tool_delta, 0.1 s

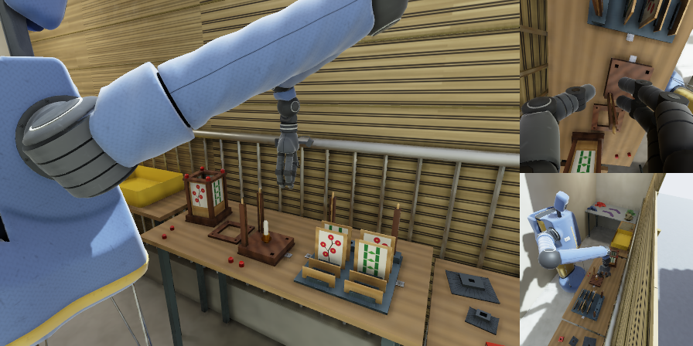R 92 357 991, 0 100 -2, -41 -2 -91, 32, tips 0 -28 176, 15 26 178, -15 27 178. Base. Camera 595, -1 31 95, 100 4 0

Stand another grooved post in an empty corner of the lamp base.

R528495499501500519501t500499500i500500500m500500499 B500500500
